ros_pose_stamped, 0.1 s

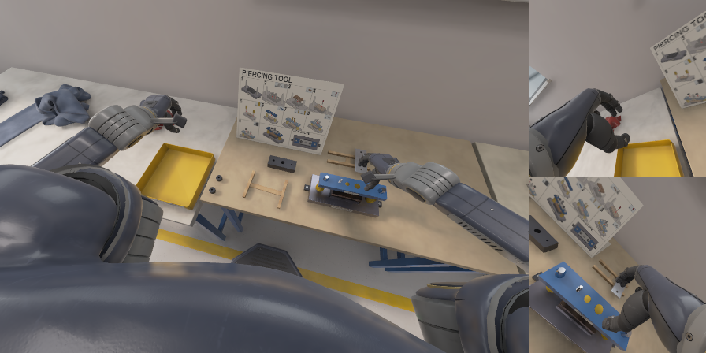R 455 -247 161, 7 -3 -100, 98 18 6, 75, tips 15 3 125, 23 93 125, 7 91 125, -10 41 66, -21 39 59. L 437 397 274, 33 11 -94, -89 -30 -34, 43, tips 15 -18 124, 24 -75 126, 6 -75 126, -10 -40 66, -21 -39 59. Base. Head 14 62. Camera 94 16 693, 45 11 -88, 24 -97 0
right_pose: {position: {x: 0.4547, y: -0.2470, z: 0.1614}, orientation: {x: 0.639, y: 0.768, z: 0.010, w: 0.034}}
right_gripper: {position: 0.0745}
right_thumb: {thumb_x: 0.0151, thumb_y: 0.0026, thumb_z: 0.1247}
right_index: {index_x: 0.0229, index_y: 0.0931, index_z: 0.1250}
right_middle: {middle_x: 0.0068, middle_y: 0.0911, middle_z: 0.1255}
right_ring: {ring_x: -0.0100, ring_y: 0.0406, ring_z: 0.0659}
right_little: {little_x: -0.0213, little_y: 0.0390, little_z: 0.0592}
left_pose: {position: {x: 0.4371, y: 0.3973, z: 0.2737}, orientation: {x: -0.800, y: 0.574, z: -0.102, w: 0.141}}
left_gripper: {position: 0.0427}
left_thumb: {thumb_x: 0.0148, thumb_y: -0.0177, thumb_z: 0.1243}
left_index: {index_x: 0.0238, index_y: -0.0755, index_z: 0.1255}
left_middle: {middle_x: 0.0061, middle_y: -0.0754, middle_z: 0.1256}
left_ring: {ring_x: -0.0099, ring_y: -0.0399, ring_z: 0.0657}
left_little: {little_x: -0.0214, little_y: -0.0389, little_z: 0.0593}
base: {forward: 0.0000, left: 0.0000, turn_left: 0.000}
head: {pan: 0.247, tilt: 1.082}

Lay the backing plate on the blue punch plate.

right_pose: {position: {x: 0.4779, y: -0.2545, z: 0.1689}, orientation: {x: 0.714, y: 0.696, z: 0.039, w: 0.061}}
right_gripper: {position: 0.0791}
right_thumb: {thumb_x: 0.0152, thumb_y: -0.0005, thumb_z: 0.1246}
right_index: {index_x: 0.0229, index_y: 0.0939, index_z: 0.1250}
right_middle: {middle_x: 0.0068, middle_y: 0.0940, middle_z: 0.1253}
right_ring: {ring_x: -0.0100, ring_y: 0.0407, ring_z: 0.0654}
right_little: {little_x: -0.0213, little_y: 0.0392, little_z: 0.0591}
left_pose: {position: {x: 0.4374, y: 0.3973, z: 0.2736}, orientation: {x: -0.800, y: 0.574, z: -0.102, w: 0.141}}
left_gripper: {position: 0.0429}
left_thumb: {thumb_x: 0.0143, thumb_y: -0.0170, thumb_z: 0.1243}
left_ring: {ring_x: -0.0099, ring_y: -0.0403, ring_z: 0.0655}
left_little: {little_x: -0.0209, little_y: -0.0390, little_z: 0.0591}
base: {forward: -0.0001, left: 0.0000, turn_left: 0.000}
head: {pan: 0.247, tilt: 1.080}
